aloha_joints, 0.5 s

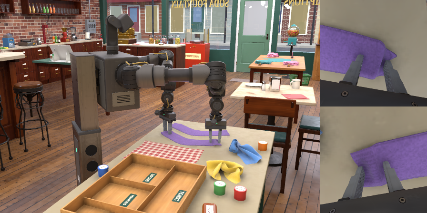R joints 97 35 -123 98 -60 1 90, 520 -299 15, 0 0 -100, -88 48 0, 36. L joints 95 -14 -117 106 -61 -3 -144, 352 -48 14, 0 0 -100, -13 99 0, 40. Torso joints 710. Base. Camera -427 -1655 657, 40 88 -26, 91 -41 0
[1.659, -0.241, -2.046, 1.857, -1.065, -0.052, -2.519, 0.36, 1.688, 0.617, -2.155, 1.718, -1.050, 0.019, 1.574, 0.33, 0.710, 0.000, 0.000, 0.000]

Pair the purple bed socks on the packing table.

[1.656, -0.268, -2.043, 1.817, -1.067, -0.035, -2.527, 0.13, 1.682, 0.618, -2.149, 1.752, -1.055, 0.003, 1.604, 0.09, 0.710, 0.000, 0.000, 0.000]
